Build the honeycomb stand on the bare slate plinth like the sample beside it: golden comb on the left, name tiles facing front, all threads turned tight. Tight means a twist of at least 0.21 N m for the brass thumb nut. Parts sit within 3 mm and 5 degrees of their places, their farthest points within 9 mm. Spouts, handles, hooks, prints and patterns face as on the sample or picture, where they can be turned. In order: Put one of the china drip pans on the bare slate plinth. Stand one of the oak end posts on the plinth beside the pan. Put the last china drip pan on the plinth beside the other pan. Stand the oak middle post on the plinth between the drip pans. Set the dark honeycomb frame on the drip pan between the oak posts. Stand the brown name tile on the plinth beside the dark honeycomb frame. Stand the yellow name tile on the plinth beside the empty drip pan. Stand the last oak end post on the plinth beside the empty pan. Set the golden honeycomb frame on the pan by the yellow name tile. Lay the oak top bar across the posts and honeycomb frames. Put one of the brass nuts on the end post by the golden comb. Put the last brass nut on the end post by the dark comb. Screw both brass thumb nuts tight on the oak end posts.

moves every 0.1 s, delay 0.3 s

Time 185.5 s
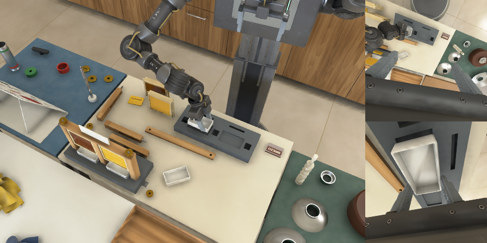C555 R524788449530594484547500588055e451720495 L556661446500600500594500465110e618581426

hold
R500501501
R500502500
R500503500501499500500
R500503499
R500503499
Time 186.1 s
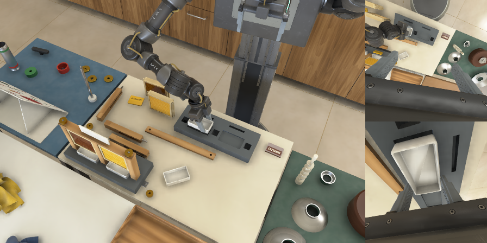C555 R524789449530594484547500588055e452720495 L556661446500600500594500465110e618581426

R500504500
R500504501
R500504500
R500503500
R500503500
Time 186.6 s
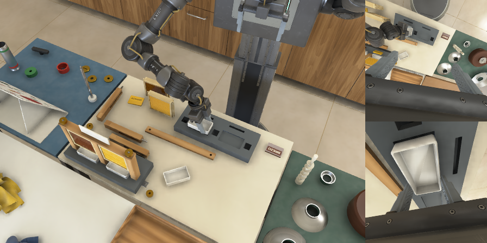C555 R524791449531594485546500589055e452721495 L556661446500600500594500465110e618581426

R500502500
R500500500
hold
hold
hold
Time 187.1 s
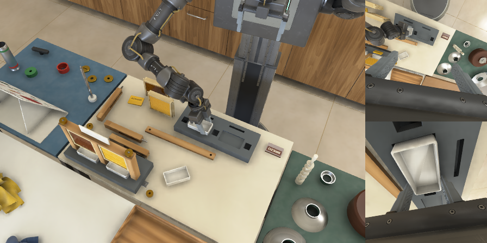C555 R524793449531594484546500589055e452721496 L556661446500600500594500465110e618581426

hold
hold
R500500500500500500517
hold
hold
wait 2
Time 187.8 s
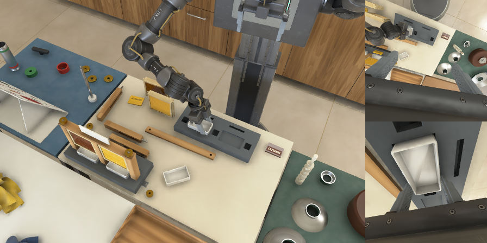C555 R524793449531594484546500589071e452721496 L556661446500600500594500465110e618581426

R501497500
R500493500
R499487500500500501500
R496483500501501502500
R490479501503501505500e493481478
R482477502505501508465e490468466
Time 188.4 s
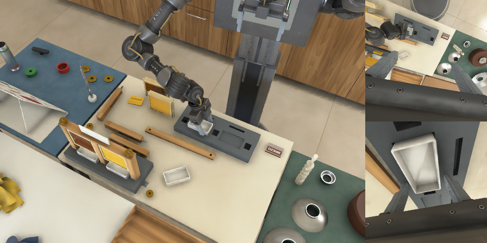C555 R524791449530594484546500589072e452720495 L556661446500600500594500465110e618581426

R470477502507502514500e491455455
R459479504510502519500e496447448
R450480504512503523500e503439444
R443480505513504526500e510430443
R441479505513504527500e518431449
